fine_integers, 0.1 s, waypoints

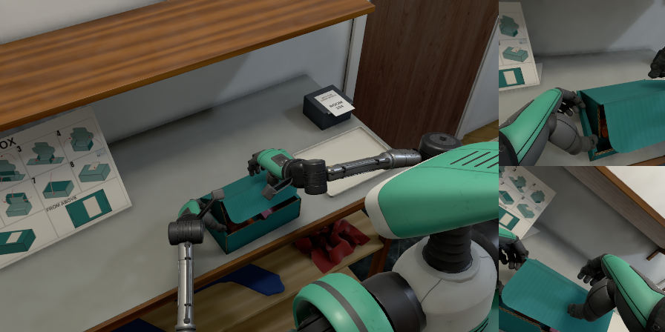R 549 61 171, 37 8 -93, 93 5 37, 48, tips 15 10 125, 21 73 125, 4 72 125, -12 73 122, -27 75 109. L 554 195 88, 5 -58 -81, -99 -12 2, 55, tips 21 -13 124, 23 -83 126, 4 -83 125, -13 -84 122, -27 -85 109. Base. Camera -223 529 1110, 62 -35 -70, -50 -87 -1
54899,6149,17079,19790,21059,4662,4798,1538,953,12479,2111,7256,12525,362,7246,12537,-1238,7313,12153,-2717,7491,10919,55398,19475,8767,19839,-17467,6196,5539,2065,-1262,12436,2311,-8336,12561,427,-8267,12517,-1264,-8361,12173,-2743,-8541,10910,0,0,0

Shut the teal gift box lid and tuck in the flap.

54705,6217,14448,17556,18903,7753,4506,1511,1447,12474,2111,7389,12521,365,7364,12554,-1265,7446,12151,-2722,7605,10919,55314,19295,7426,19914,-17442,5948,5501,1469,-1175,12453,2113,-8184,12579,426,-8111,12517,-1267,-8344,12172,-2753,-8541,10910,-10,57,2
